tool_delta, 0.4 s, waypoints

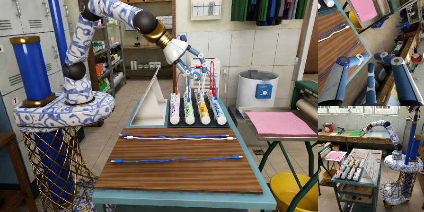R 133 181 748, 72 69 -6, 28 -37 -89, 20, tips 0 -18 147, 16 9 147, -16 9 146. Base. Camera 1345, -1 37 93, 100 4 0

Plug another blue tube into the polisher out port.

R440466636500500500501t500500500i500501500m500501500 B500500500
